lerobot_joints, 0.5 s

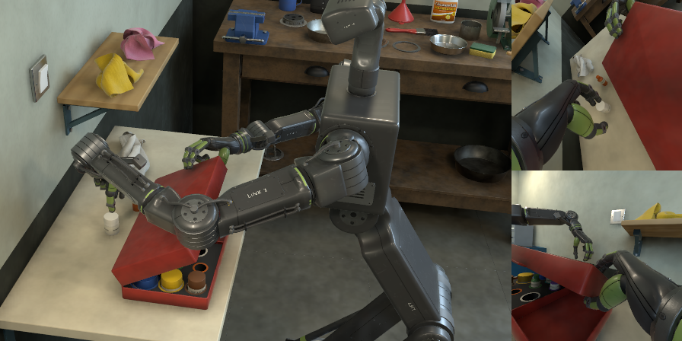R joints 8 48 -38 126 -154 9 -135, 407 -48 967, 30 78 -55, 71 20 67, 58, tips 15 10 124, 23 83 125, 6 83 125, -10 40 66, -21 39 60. L joints 73 32 -60 67 98 -81 -56, 568 149 984, 0 0 -100, -9 100 0, 42, tips 15 -18 124, 24 -75 125, 6 -76 125, -10 -40 66, -21 -39 60. Torso joints 441. Base. Camera 37 1476 1965, 12 -84 -53, -98 -17 5
{"right_j1.pos": 7.7, "right_j2.pos": 47.9, "right_j3.pos": -37.8, "right_j4.pos": 125.7, "right_j5.pos": -154.0, "right_j6.pos": 8.5, "right_j7.pos": -134.9, "right_grip.pos": 60, "right_thumb_x.pos": 15.3, "right_thumb_y.pos": 10.4, "right_thumb_z.pos": 124.3, "right_index_x.pos": 23.3, "right_index_y.pos": 82.6, "right_index_z.pos": 125.5, "right_middle_x.pos": 6.3, "right_middle_y.pos": 83.2, "right_middle_z.pos": 125.4, "right_ring_x.pos": -9.7, "right_ring_y.pos": 40.4, "right_ring_z.pos": 65.7, "right_little_x.pos": -21.3, "right_little_y.pos": 39.1, "right_little_z.pos": 59.6, "left_j1.pos": 72.8, "left_j2.pos": 32.2, "left_j3.pos": -60.2, "left_j4.pos": 66.6, "left_j5.pos": 98.5, "left_j6.pos": -81.0, "left_j7.pos": -55.9, "left_grip.pos": 44, "left_thumb_x.pos": 15.1, "left_thumb_y.pos": -18.3, "left_thumb_z.pos": 124.3, "left_index_x.pos": 23.8, "left_index_y.pos": -75.4, "left_index_z.pos": 125.5, "left_middle_x.pos": 6.4, "left_middle_y.pos": -75.8, "left_middle_z.pos": 125.3, "left_ring_x.pos": -9.7, "left_ring_y.pos": -40.2, "left_ring_z.pos": 66.5, "left_little_x.pos": -21.2, "left_little_y.pos": -39.3, "left_little_z.pos": 60.1, "t1.pos": 441.3, "forward.pos": 0.0, "left.pos": 0.0, "turn_left.pos": 0.0}

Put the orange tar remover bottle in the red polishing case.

{"right_j1.pos": 7.7, "right_j2.pos": 47.9, "right_j3.pos": -37.7, "right_j4.pos": 126.0, "right_j5.pos": -154.0, "right_j6.pos": 8.9, "right_j7.pos": -134.8, "right_grip.pos": 58, "right_thumb_x.pos": 16.2, "right_thumb_y.pos": 12.2, "right_thumb_z.pos": 124.4, "right_index_x.pos": 23.3, "right_index_y.pos": 82.8, "right_index_z.pos": 125.5, "right_middle_x.pos": 6.3, "right_middle_y.pos": 83.3, "right_middle_z.pos": 125.3, "right_ring_x.pos": -9.7, "right_ring_y.pos": 40.4, "right_ring_z.pos": 65.8, "right_little_x.pos": -20.7, "right_little_y.pos": 39.2, "right_little_z.pos": 59.7, "left_j1.pos": 74.3, "left_j2.pos": 21.5, "left_j3.pos": -64.5, "left_j4.pos": 61.7, "left_j5.pos": 96.4, "left_j6.pos": -75.8, "left_j7.pos": -52.7, "left_grip.pos": 44, "left_thumb_x.pos": 15.0, "left_thumb_y.pos": -18.5, "left_thumb_z.pos": 124.3, "left_index_x.pos": 23.8, "left_index_y.pos": -76.0, "left_index_z.pos": 125.5, "left_middle_x.pos": 6.4, "left_middle_y.pos": -75.7, "left_middle_z.pos": 125.3, "left_ring_x.pos": -9.7, "left_ring_y.pos": -40.2, "left_ring_z.pos": 66.6, "left_little_x.pos": -21.3, "left_little_y.pos": -39.3, "left_little_z.pos": 59.6, "t1.pos": 440.6, "forward.pos": 0.0, "left.pos": 0.0, "turn_left.pos": 0.0}
